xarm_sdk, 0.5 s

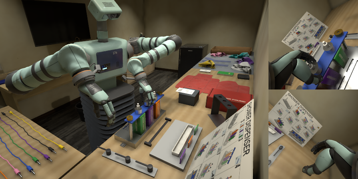R 569 -327 282, 0 0 -100, 100 9 0, 48, tips 13 9 105, 20 69 105, 6 70 105. L 422 -9 161, -1 -1 -100, -100 1 1, 41, tips 13 -13 104, 20 -66 105, 5 -66 105. Base. Camera 943 -502 544, -72 57 -40, 64 76 -6
right.set_servo_cartesian([569.4, -327.2, 282.1, -180.0, -0.2, 95.1])
right.set_gripper_position(510)
right.move_thumb(12.6, 8.8, 104.5)
right.move_index(19.6, 69.4, 105.2)
right.move_middle(5.6, 70.2, 105.3)
left.set_servo_cartesian([422.2, -9.1, 160.7, 179.6, -0.5, -90.6])
left.set_gripper_position(431)
left.move_thumb(12.6, -12.7, 104.4)
left.move_index(20.4, -65.8, 104.9)
left.move_middle(5.5, -66.5, 105.2)
base.move(0.0, 0.0, 0.0)

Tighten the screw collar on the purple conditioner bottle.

right.set_servo_cartesian([569.3, -327.0, 282.2, -180.0, -0.2, 95.1])
right.set_gripper_position(508)
right.move_thumb(12.8, 8.9, 104.6)
right.move_index(19.7, 69.2, 105.1)
right.move_middle(5.5, 70.6, 105.4)
left.set_servo_cartesian([422.6, -8.5, 162.1, 180.1, 0.1, -69.9])
left.set_gripper_position(430)
left.move_thumb(12.6, -12.3, 104.4)
left.move_index(20.3, -65.4, 104.9)
left.move_middle(5.5, -66.2, 105.1)
base.move(-0.1, 0.0, 0.0)
